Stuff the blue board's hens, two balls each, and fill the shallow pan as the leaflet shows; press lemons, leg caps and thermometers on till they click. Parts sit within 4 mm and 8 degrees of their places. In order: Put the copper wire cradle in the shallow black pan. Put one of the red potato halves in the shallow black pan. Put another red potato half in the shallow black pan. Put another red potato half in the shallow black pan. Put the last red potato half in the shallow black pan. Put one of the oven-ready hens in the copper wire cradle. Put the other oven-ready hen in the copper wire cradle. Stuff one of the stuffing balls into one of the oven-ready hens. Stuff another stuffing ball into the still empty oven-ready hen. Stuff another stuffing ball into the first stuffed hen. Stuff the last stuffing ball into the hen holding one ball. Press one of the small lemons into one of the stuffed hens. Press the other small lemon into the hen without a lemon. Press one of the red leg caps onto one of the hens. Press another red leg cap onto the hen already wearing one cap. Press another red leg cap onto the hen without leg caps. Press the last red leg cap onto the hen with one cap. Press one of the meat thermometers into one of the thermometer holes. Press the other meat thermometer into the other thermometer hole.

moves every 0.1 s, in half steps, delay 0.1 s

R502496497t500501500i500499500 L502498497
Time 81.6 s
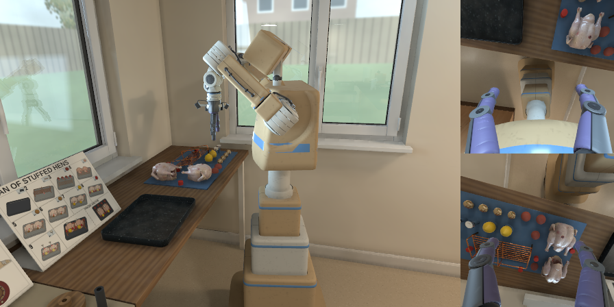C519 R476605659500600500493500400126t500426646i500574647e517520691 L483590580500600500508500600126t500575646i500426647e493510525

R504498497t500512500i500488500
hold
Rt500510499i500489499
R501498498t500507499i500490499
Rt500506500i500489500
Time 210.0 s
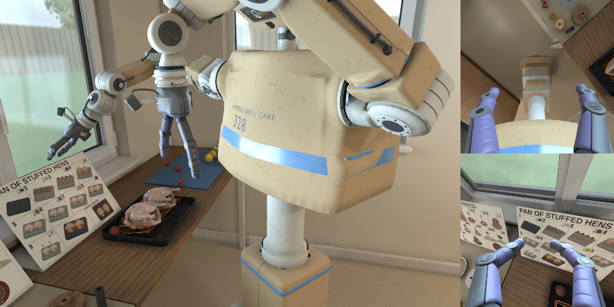C519 R356580487426567491496509599042t500470646i500529647e441511534 L474555394500600500445500583126t500575646i500426647e515477357

R501484494514488508500e498502499
R502488497509492505500e498502499
hold
hold
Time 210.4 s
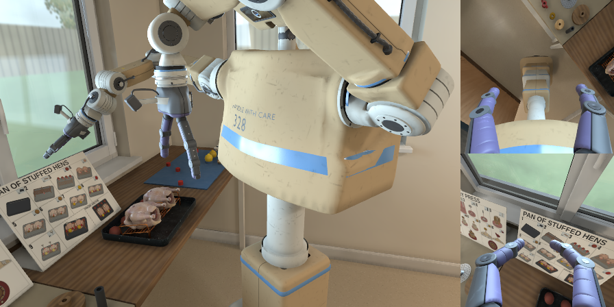C519 R355577486424565491488500599042t500470646i500529647e441512535 L474555394500600500445500583126t500575646i500426647e515477357

hold
B499498495
B496493487
B492488477
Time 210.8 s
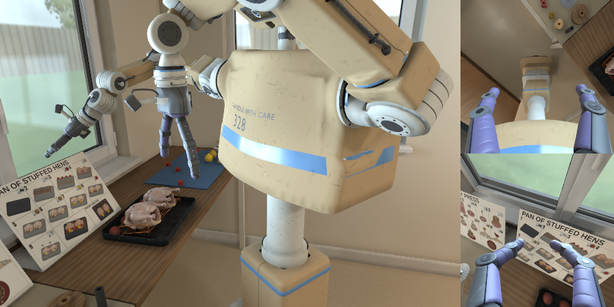C519 R356577491424564492490500599042t500470646i500529647e443512538 L473556396500600500446500584126t500575646i500426647e513477359

B489484467
B486479457
B483474448
B480471441
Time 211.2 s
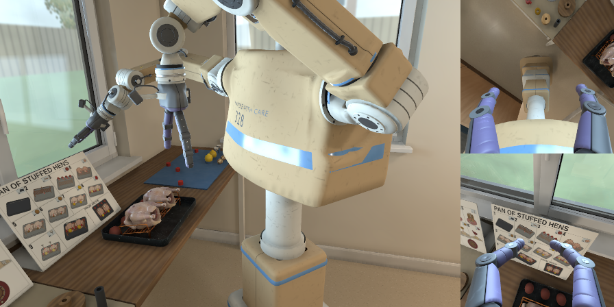C519 R365578524424565501502500600042t500470646i500529647e458513560 L470555416500600500457500590126t500575646i500426647e505477374

R504494497502500501500 B477468434
B476466430
B474463425
B473462423
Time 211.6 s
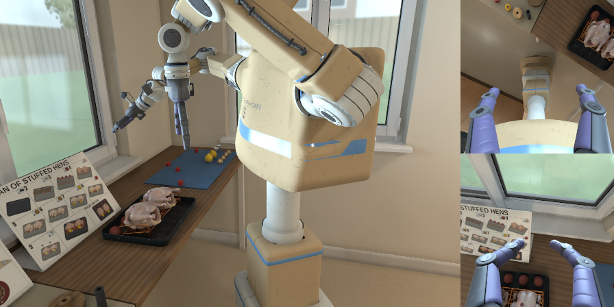C519 R390577576426564518523500597042t500470646i500529647e488512592 L470555449500600500478500597126t500575646i500426647e495477399

B472461421
B472462421
B473462422
B474463425
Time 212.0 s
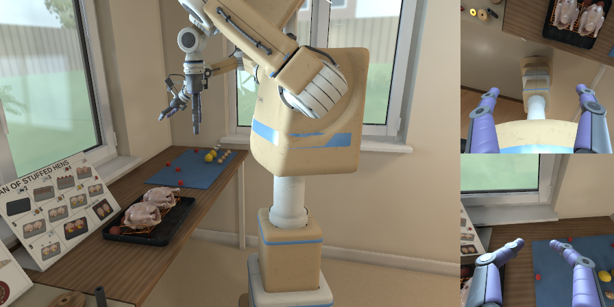C519 R432577628432564535546500589042t500470646i500529647e530512619 L479555485500600500502500600126t500575646i500426647e491477430

B475466430
B477468435
B480471442
B483475448
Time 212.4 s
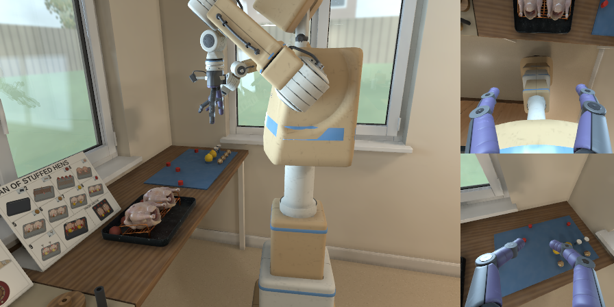C519 R475577662440564548563500578042t500470646i500529647e569512633 L492555512500600500521500598126t500575646i500426647e493477456

B486479457
B489483467
B493489478
B496494487
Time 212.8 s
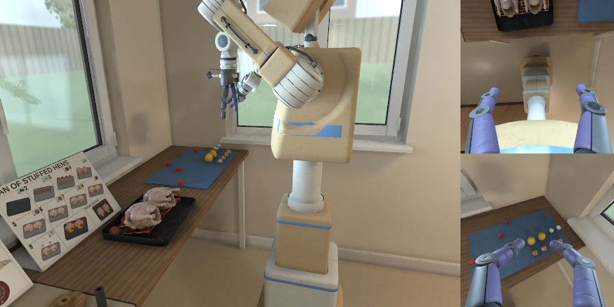C519 R500577676446564554571500571042t500470646i500529647e590511638 L501555525500600500532501595126t500575646i500426647e496477470

hold
hold
hold
hold
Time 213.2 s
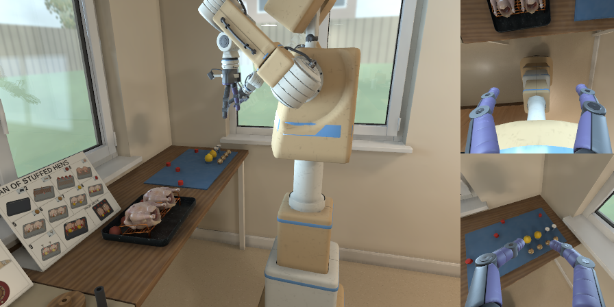C519 R501577676446564555571499570042t500470646i500529647e592512638 L501556526500600500532500595126t500575646i500426647e497477471

hold
hold
hold
hold
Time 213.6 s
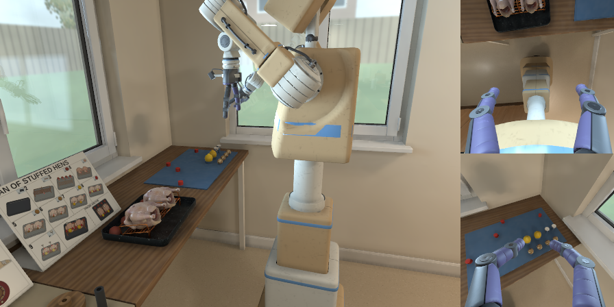C519 R502577677446564555571500570042t500470646i500529647e592512638 L502555526500600500532500595126t500575646i500426647e497477471

R502500497 L502502497
R502510497e490492497 L502512497e503518506
R504526497e482494495 L502528497e502536505
R502540497e481506494 L502542497e499548506
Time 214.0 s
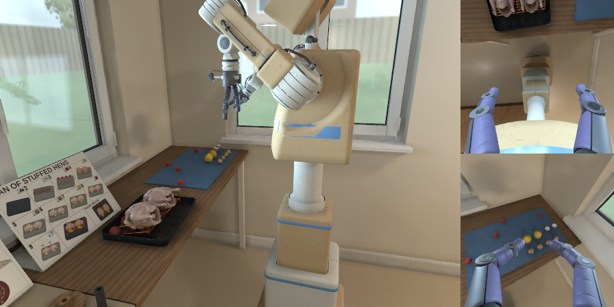C519 R502581677446564555571500570042t500470646i500529647e590511637 L502559526500600500532500595126t500575646i500426647e496481471

R502548497e478514495 L502550497e496550507
R504546497e482520495 L503546495e497548505
R502538497e486524497 L503540495e500546504
R502536497e487526495 L504540497e502546505
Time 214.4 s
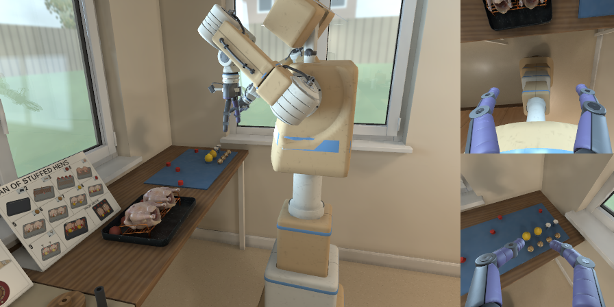C519 R502592677446564555571500570042t500470646i500529647e587515636 L502570526500600500532500595126t500575646i500426647e495492471

R502532497e487524495 L502536497e503544506
R504522497e490520494 L502526497e507536504
R502506497e491504495 Le505518503
hold
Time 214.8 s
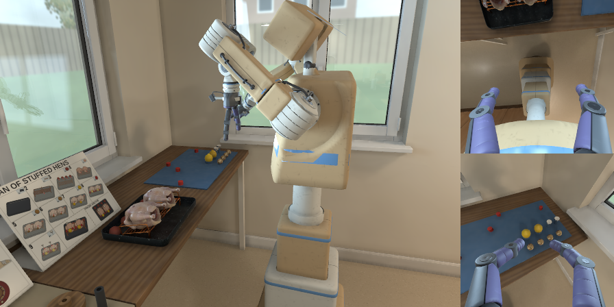C519 R502597677446564555571500570042t500470646i500529647e586519635 L502576526500600500532500595126t500575646i500426647e496499471

hold
hold
hold
R519506506500504500500
R540518515500510500500
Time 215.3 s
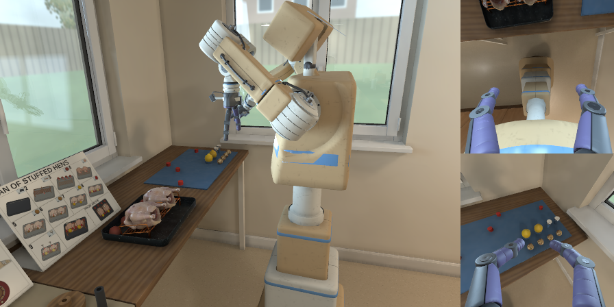C519 R502597677446564555571500570042t500470646i500529647e585518635 L502575526500600500532500595126t500575646i500426647e496499471

R560532524500516500500
R576542531502520501500
R585546536502522501500
R592552540500524500500
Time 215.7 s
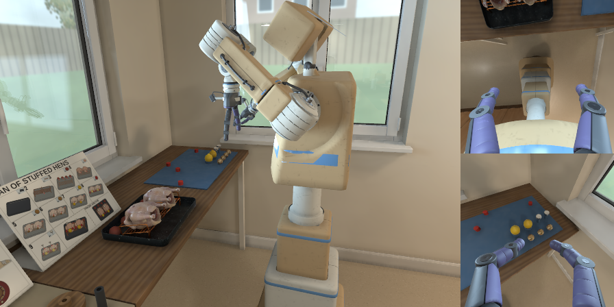C519 R516606683453564561579500561042t500470646i500529647e595525636 L502575526500600500532500595126t500575646i500426647e496499472

R596554542500526500500
R594552541500526500500
R590550539503526499500
R592552540503526499500
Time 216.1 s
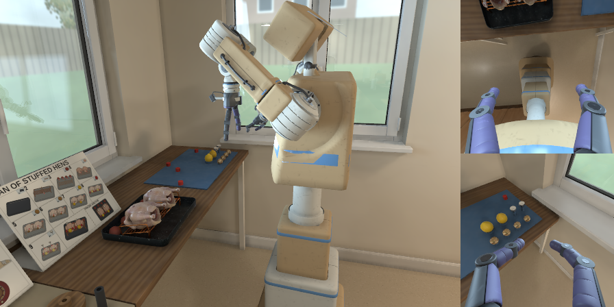C519 R534617692464564567588501547042t500470646i500529647e597528637 L502575526500600500532500595126t500575646i500426647e496499471

R594552541500524500500
R590550539500524500500
R583546535500522500500
R575540530500520500500
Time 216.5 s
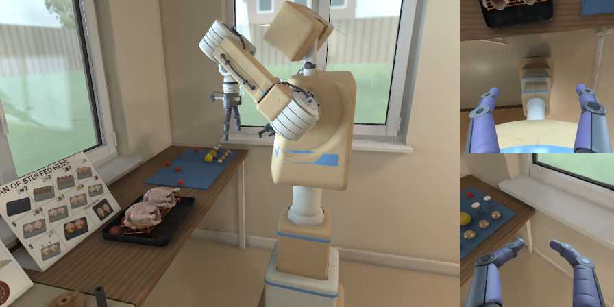C519 R556631703479564573596500527042t500470646i500529647e600537637 L502575526500600500532500595126t500575646i500426647e496499471

R560530524501516498500
R544522515501512498500
R522508505
R507500499502502501500
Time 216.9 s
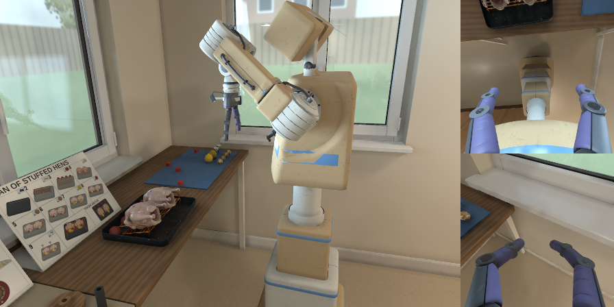C519 R568638709487565575599500517042t500470646i500529647e602542637 L502575526500600500532500595126t500575646i500426647e495499471

hold
hold
R500494496
hold
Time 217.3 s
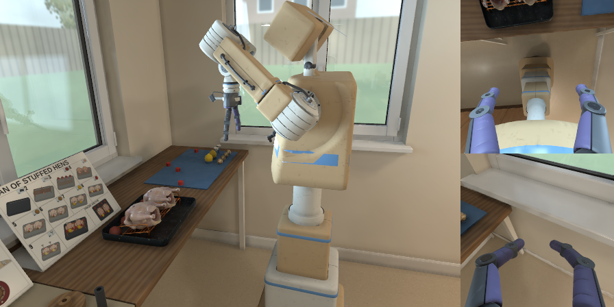C519 R568638709487564576599500517042t500470646i500529647e602543637 L502576526500600500532500595126t500575646i500426647e495499471

B500501504
B501503516
B503505531
B504508546
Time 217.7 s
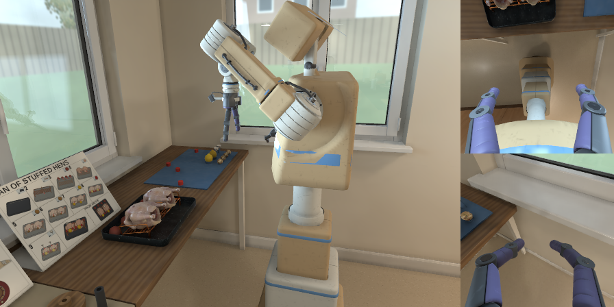C519 R557638708483564575598500522042t500470646i500529647e594542638 L500575522500600500528500596126t500575646i500426647e496499467

L498498495 B505511558
B505512566
B505512566
B505512564
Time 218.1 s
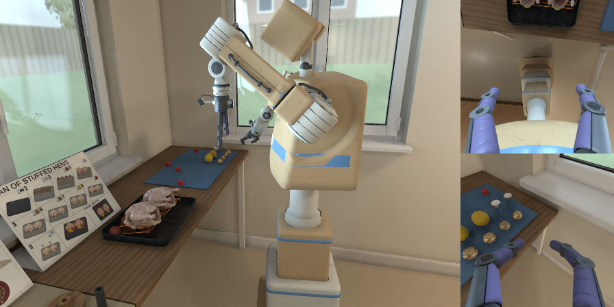C519 R514637697470564571592500540042t500470646i500529647e564542636 L493575504500600500509500600126t500575646i500426647e500499450

B504510558
B504508547
B503506530
B501503514
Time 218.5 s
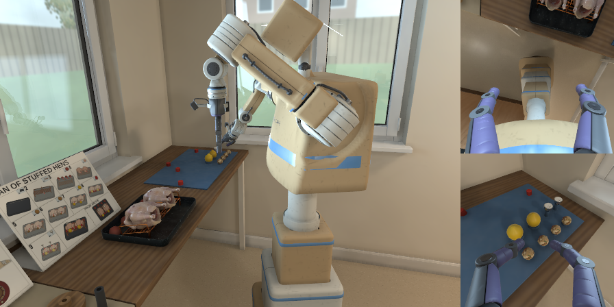C519 R484638685460564566585500552042t500470646i500529647e542543632 L490575491500600500495500600126t500575646i500426647e505499438

hold
hold
hold
hold
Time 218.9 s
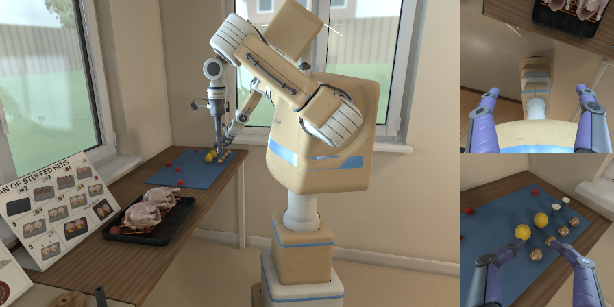C519 R483638685459564565585500553042t500470646i500529647e541543631 L490575491500600500494500600126t500575646i500426647e505499438

hold
hold
hold
R504514497
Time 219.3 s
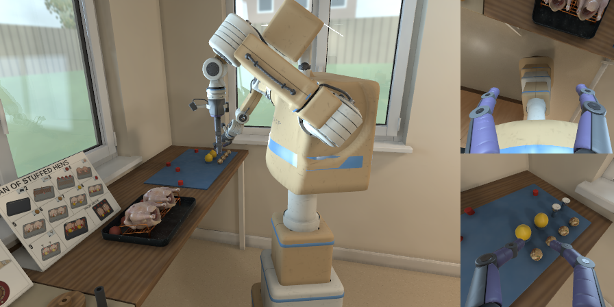C519 R483638685459564565585500553042t500470646i500529647e541542631 L490575490500600500494500600126t500575646i500426647e505499437

R504536497
R503556499
R502564501
R504564497
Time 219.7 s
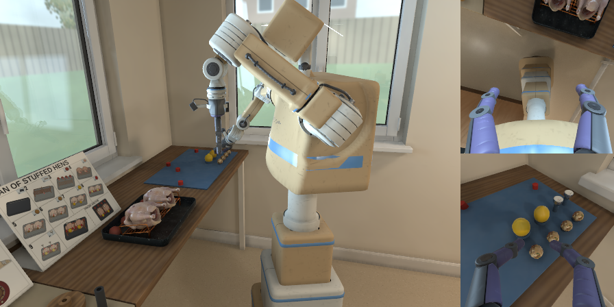C519 R483649685460564565585500552042t500470646i500529647e546558630 L490575491500600500495500600126t500575646i500426647e505499438

R502552497
R503540495500498500500
R502528497
R502514497
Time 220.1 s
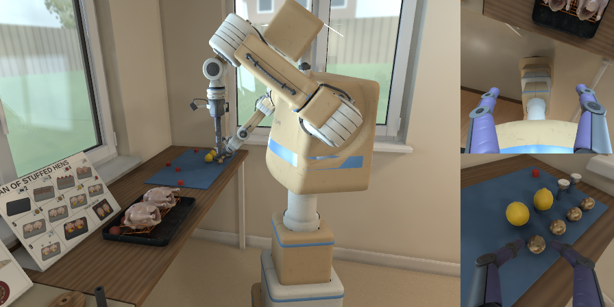C519 R483660685459564565585500553042t500470646i500529647e547569627 L490575490500600500495500600126t500575646i500426647e505499437

hold
hold
Rt500506500i500494500
Rt500512500i500488500
Rt500512500i500488500
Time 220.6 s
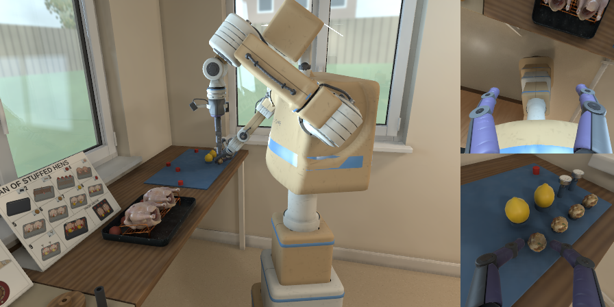C519 R483660685459564565585500553037t500473646i500527647e547570627 L490575490500600500494500600126t500575646i500426647e505499438

Rt500502499i500496499
Rt500504498i500492497
Rt500505497i500490496
Rt500508498i500490497
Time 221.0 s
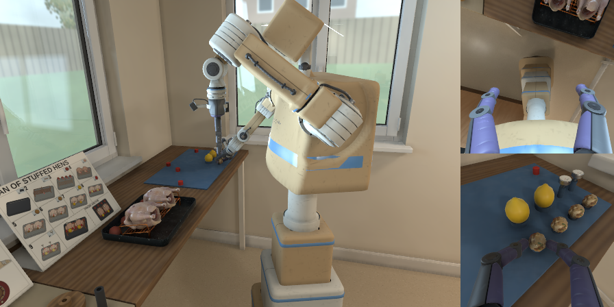C519 R483660685459564565585500553027t500478646i500521646e547570627 L490575490500600500494500600126t500575646i500426647e505499438

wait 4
R503494499
hold
R503494499
hold
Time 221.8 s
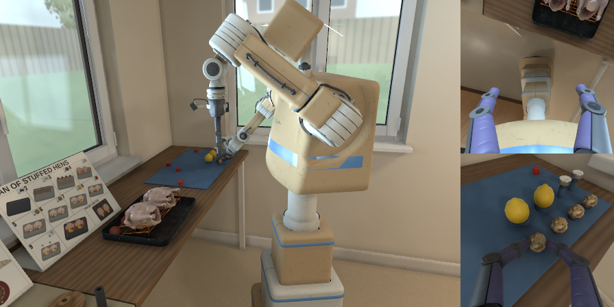C519 R483660685459564565585500553026t500478646i500521646e547570627 L490575491500600500495500600126t500575646i500426647e505499438

hold
R503472499
R502448497499502502500
R500434488494504506500
R497428477489510512500
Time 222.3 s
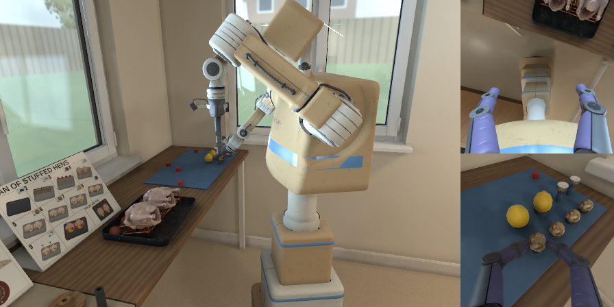C519 R483653685459564565585502552026t500478646i500521646e546559630 L490575491500600500495500600126t500575646i500426647e505499438

R494446458478518520500
R489470441467526527500
R487486433461530533500
R485490432459532537500
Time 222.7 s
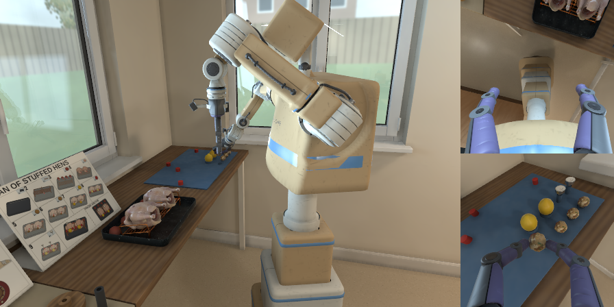C519 R481644675457569559590525537026t500479646i500521646e542546631 L490575490500600500495500600126t500575646i500426647e505499438

R486492430459532537500
R484492429459532537500
R486492430458532534500
R486492430458532534500
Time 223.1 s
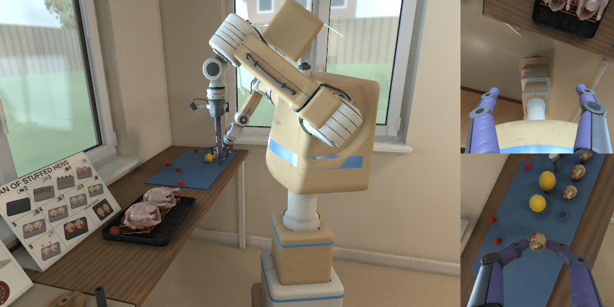C519 R477644660451572548583555502026t500479646i500521646e541542631 L490575490500600500495500600126t500575646i500426647e505499438

R485492432459532532500
R485492432457532531500
R484492429456534530500
R484494434457532528500
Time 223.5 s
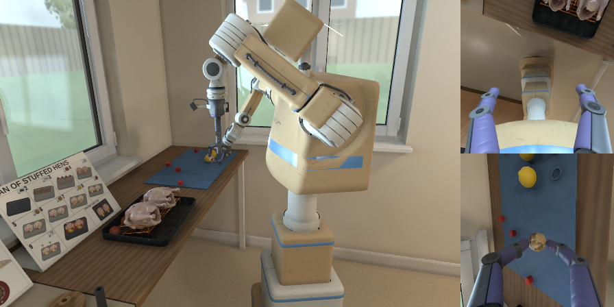C519 R473643645444573538564568463026t500479646i500521646e542542631 L490575490500600500495500600126t500575646i500426647e505499438

R484494434457532528500
R486494435458532527500
R484494434456534526500
R484492434454534525500
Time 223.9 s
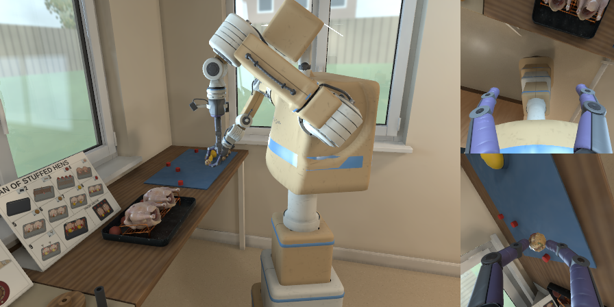C519 R469642630437572529535560428026t500479646i500521646e543546631 L490575490500600500494500600126t500575646i500426647e505499438

R485494437454532525500
R484494438454534525500
R486494439455534523500
R486492439453532522500
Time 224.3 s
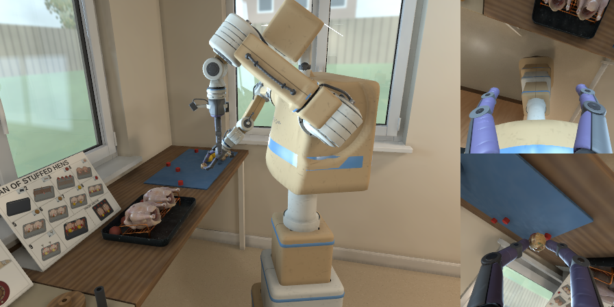C519 R465641616431569522504534406026t500479646i500521646e545554631 L490575490500600500495500600126t500575646i500426647e505499438

R485492441453532522500
R484494443452532521500
R486494444450532520500
R487494449455530519500
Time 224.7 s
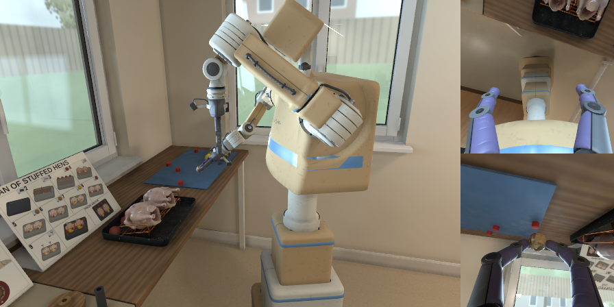C519 R461640604425564516477497403026t500479646i500521646e547564629 L490575490500600500495500600126t500575646i500426647e505499438

R492496468474518510500
hold
R504498497499500502500
hold
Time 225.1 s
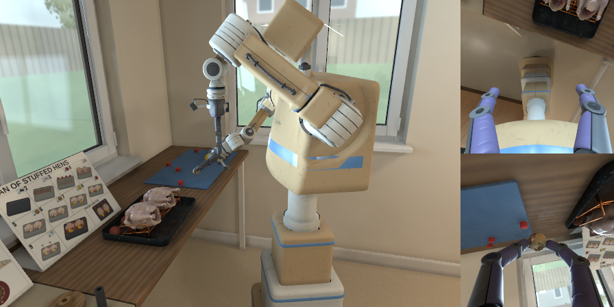C519 R459640598423562514467479408026t500479646i500521646e548569627 L490575490500600500495500600126t500575646i500426647e505499438

R503496499
R500496496497502501500
R495494476480514507500
R489494457460526514500
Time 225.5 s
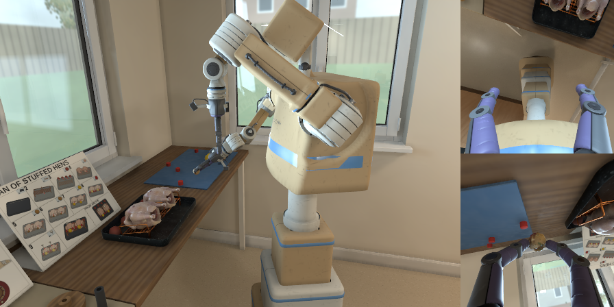C519 R459640598422562514467478408026t500479646i500521646e548569627 L490575491500600500495500600126t500575646i500426647e505499438

R488494452451530518500
R488494452451532518500
R487494454449532517500
R488494456449530517500
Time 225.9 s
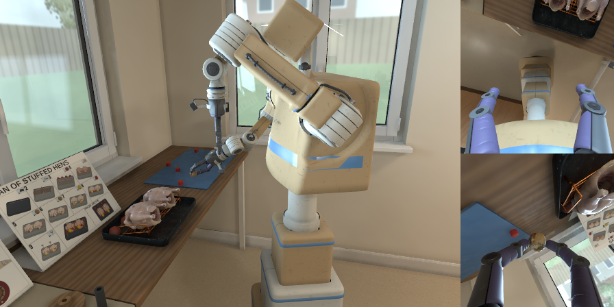C519 R455639588418556511452442435026t500479646i500521646e551584619 L490575490500600500494500600126t500575646i500426647e505499438

R489494457449530517500
R491494458449530517500
R490494460450528516500
R491494463448528515500
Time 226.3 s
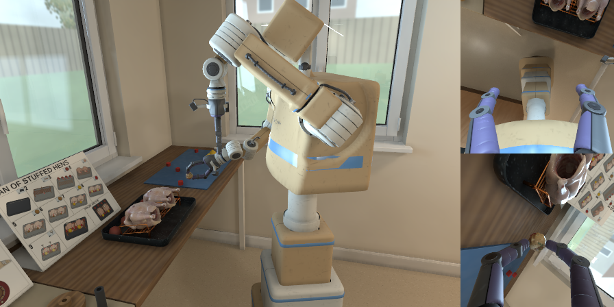C519 R452639580414550510450419469026t500479646i500521646e554593612 L490575490500600500494500600126t500575646i500426647e505499438

R490494465447530516500
R491494467448528515500
R492494468448528515500
R493494471448528515500
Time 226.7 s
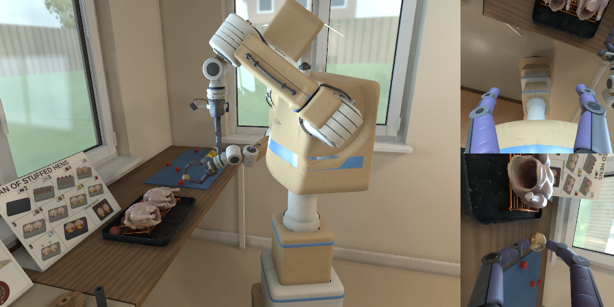C519 R449638572411544510459411520026t500479646i500521646e556605599 L490575490500600500494500600126t500575646i500426647e505499438

R494494474447528516500
R496494475447526516500
R496494475447526516500
R497494477448526515500e502518455
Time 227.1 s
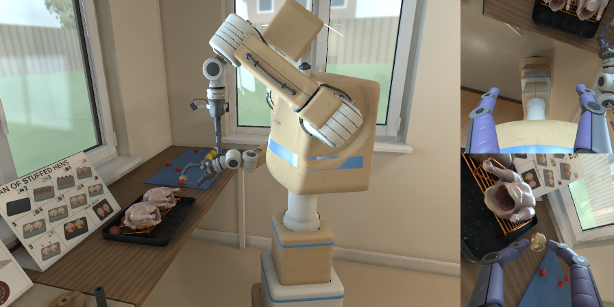C519 R448637566408538513477424562026t500479646i500521646e558610587 L490575490500600500494500600126t500575646i500426647e505499438

R497494480448526515500e500516459
R497494477446526515500
R497494480447526516500
R497494480447526516500
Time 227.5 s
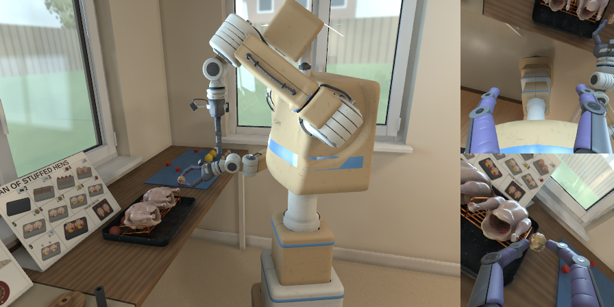C519 R446637562407533517500454589026t500479646i500521646e559614577 L490575490500600500494500600126t500575646i500426647e505499438

R498494483451524514500
R497494485456522512500
R499494486465518510500
R500494491473512508500
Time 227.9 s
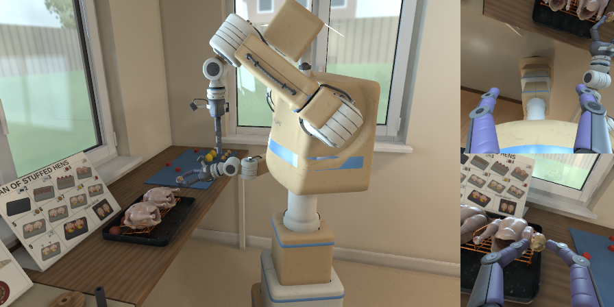C519 R445636559407531522519489598026t500479646i500521646e560616568 L490575490500600500494500600126t500575646i500426647e505499438

R503496495485506506500
R502498497496502503500
R501498498500500500500
R501496498
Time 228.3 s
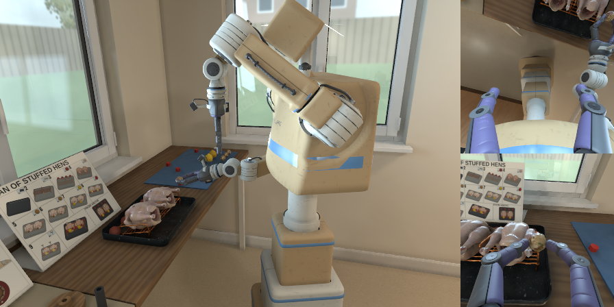C519 R445636558407530523524499597026t500479646i500521646e560616566 L490575490500600500494500600126t500575646i500426647e505499438

hold
B500501500
B500508500
B501520501
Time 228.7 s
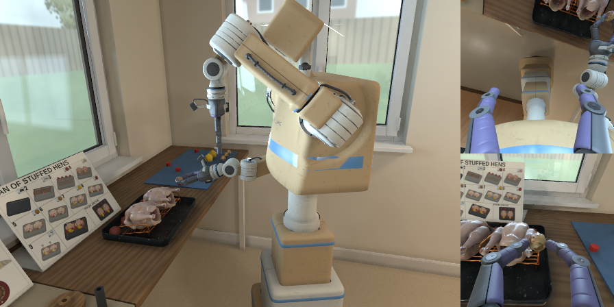C519 R445636557407531523524500597026t500479646i500521646e560616565 L490575490500600499495501600126t500575646i500426647e505499437

B502534501
B503545500
B503553500
B503559501
